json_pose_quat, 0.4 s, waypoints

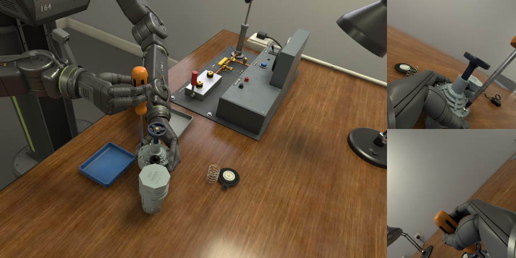R 567 -214 256, 62 79 -4, 79 -61 4, 17, tips 12 24 104, 19 54 105, 6 54 104, -8 36 47, -18 35 43. L 601 -222 70, 8 -95 -31, -100 -8 0, 73, tips 13 2 105, 19 -88 105, 3 -78 106, -11 -77 102, -23 -77 90. Camera 840 -581 566, -29 69 -67, 87 49 12
{"right": {"position": [0.567, -0.214, 0.256], "rotation": [0.292, -0.641, -0.328, -0.629], "gripper": 0.017, "thumb": [0.012, 0.024, 0.104], "index": [0.019, 0.054, 0.105], "middle": [0.006, 0.054, 0.104], "ring": [-0.008, 0.036, 0.047], "little": [-0.018, 0.035, 0.043]}, "left": {"position": [0.601, -0.222, 0.070], "rotation": [0.397, 0.594, -0.549, 0.434], "gripper": 0.073, "thumb": [0.013, 0.002, 0.105], "index": [0.019, -0.088, 0.105], "middle": [0.003, -0.078, 0.106], "ring": [-0.011, -0.077, 0.102], "little": [-0.023, -0.077, 0.090]}}

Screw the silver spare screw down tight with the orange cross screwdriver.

{"right": {"position": [0.567, -0.215, 0.253], "gripper": 0.003, "thumb": [0.015, 0.044, 0.097], "index": [0.019, 0.045, 0.102], "middle": [0.005, 0.043, 0.099], "ring": [-0.008, 0.035, 0.047], "little": [-0.018, 0.034, 0.044]}, "left": {"position": [0.601, -0.223, 0.069], "rotation": [0.397, 0.596, -0.548, 0.432], "gripper": 0.058, "thumb": [0.013, -0.021, 0.106], "index": [0.017, -0.074, 0.108], "middle": [0.003, -0.065, 0.105]}}
